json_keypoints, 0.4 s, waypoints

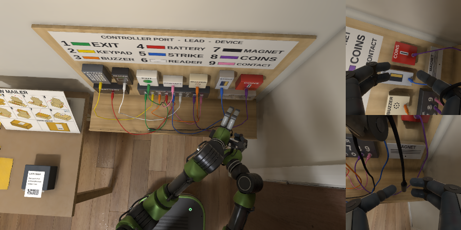R 563 -256 177, 86 -11 -51, -3 -99 17, 25, tips 0 -21 129, 12 20 130, -12 21 130. L 626 -239 327, 88 -45 -14, -20 -9 -98, 48, tips 0 33 130, 12 -32 131, -12 -32 131. Base. Camera 394 -37 1268, 22 3 -98, 5 -100 -2
{"right": {"points": [460.0, -241.8, 238.0, 563.3, -233.4, 173.5, 561.9, -277.6, 181.1], "thumb": [0.0, -21.4, 128.8], "index": [11.5, 20.1, 130.0], "middle": [-11.5, 21.2, 130.0]}, "left": {"points": [519.8, -185.7, 343.8, 619.0, -242.6, 294.0, 632.6, -236.2, 360.3], "thumb": [0.0, 33.3, 129.7], "index": [11.5, -31.8, 130.9], "middle": [-11.5, -31.9, 130.7]}, "base": [0.0, 0.0, 0.000]}

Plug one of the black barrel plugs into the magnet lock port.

{"right": {"points": [469.0, -242.5, 238.0, 572.3, -233.6, 173.5, 570.9, -278.6, 181.2], "thumb": [0.0, -21.8, 129.8], "index": [11.5, 20.6, 131.1], "middle": [-11.5, 21.3, 131.0]}, "left": {"points": [519.3, -185.6, 344.1, 618.4, -242.6, 294.1, 632.1, -236.2, 360.9], "thumb": [0.0, 33.2, 129.7], "index": [11.5, -32.0, 131.0], "middle": [-11.5, -32.1, 130.7]}, "base": [0.1, 0.0, 0.000]}
